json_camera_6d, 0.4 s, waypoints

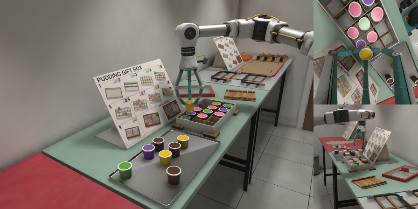R 146 -14 1032, 8 94 34, -17 34 -92, 40, tips 0 -25 199, 23 14 199, -23 14 199. Base. Camera 482, -4 -93 -37
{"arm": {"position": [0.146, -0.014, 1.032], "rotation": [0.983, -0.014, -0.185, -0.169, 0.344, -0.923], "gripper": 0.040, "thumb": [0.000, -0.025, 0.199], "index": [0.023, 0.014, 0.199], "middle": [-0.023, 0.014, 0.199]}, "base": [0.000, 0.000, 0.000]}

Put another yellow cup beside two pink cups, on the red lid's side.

{"arm": {"position": [0.217, -0.048, 1.134], "rotation": [0.990, -0.072, -0.124, -0.094, 0.331, -0.939], "gripper": 0.025, "thumb": [0.000, -0.017, 0.197], "index": [0.012, 0.007, 0.196], "middle": [-0.012, 0.007, 0.196]}, "base": [0.000, 0.000, 0.000]}
